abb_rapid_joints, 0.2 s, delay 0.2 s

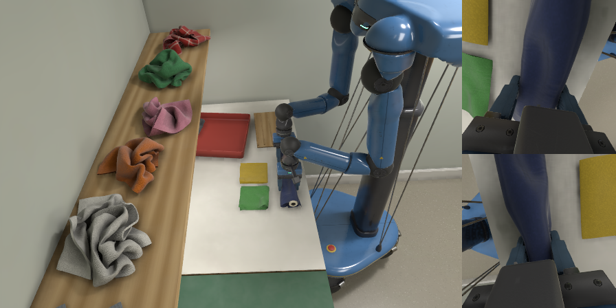R joints -32 -10 115 14 -96 -55, 326 1 795, 1 28 -96, 100 0 0, 38. L joints -13 -16 121 0 -105 -78, 325 160 790, 0 0 -100, -100 2 0, 60. Torso joints 661. Base. Camera 473 1094 1855, 6 -73 -68, -100 -1 -8
T_ROB_R: MoveAbsJ [-32.2,-10.1,115.2,13.5,-96.0,-55.1], vmax, fine, tool0;
T_ROB_R: g_MoveTo 37.6;
T_ROB_L: MoveAbsJ [-12.7,-16.1,121.2,0.2,-105.1,-78.2], vmax, fine, tool0;
T_ROB_L: g_MoveTo 60.2;
Set_torso [661.2];
Set_base [0.0,0.0,0.0];

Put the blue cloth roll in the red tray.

T_ROB_R: MoveAbsJ [-32.4,-10.1,115.2,13.6,-95.9,-54.9], vmax, fine, tool0;
T_ROB_R: g_MoveTo 27.0;
T_ROB_L: MoveAbsJ [-12.7,-16.1,121.3,0.2,-105.0,-77.5], vmax, fine, tool0;
T_ROB_L: g_MoveTo 43.8;
Set_base [-0.1,0.1,0.0];
